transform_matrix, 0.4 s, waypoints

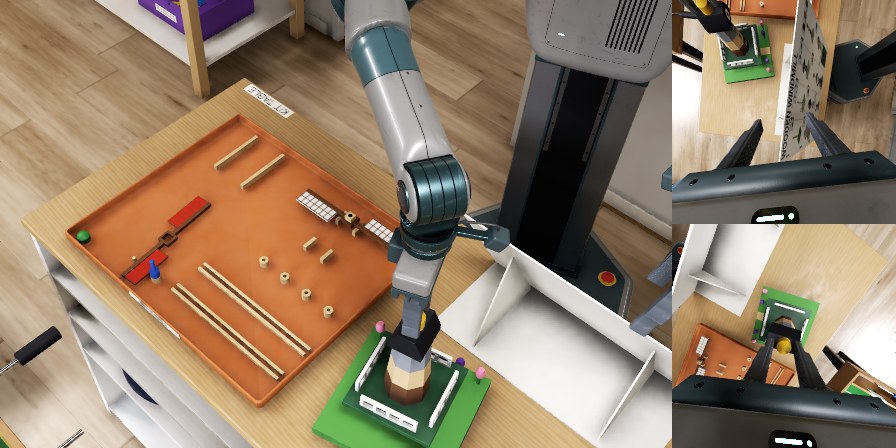R 768 -123 1079, 0 0 -100, 100 2 0, 38. L 660 169 1131, -2 -22 -98, -99 12 0, 80. Base. Camera 1408 9 2042, -60 -24 -77, -38 93 1
right matrix: -0.017 1.000 -0.002 0.768 1.000 0.017 0.004 -0.123 0.004 -0.002 -1.000 1.079; gripper: 0.038
left matrix: -0.113 -0.993 -0.024 0.660 -0.969 0.116 -0.219 0.169 0.221 -0.001 -0.975 1.131; gripper: 0.080
base: 0.000 0.000 0.000

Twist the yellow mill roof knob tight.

right matrix: -0.860 0.510 0.004 0.768 0.510 0.860 0.004 -0.122 -0.002 0.006 -1.000 1.079
left matrix: -0.113 -0.993 -0.024 0.660 -0.969 0.116 -0.220 0.169 0.221 -0.002 -0.975 1.131
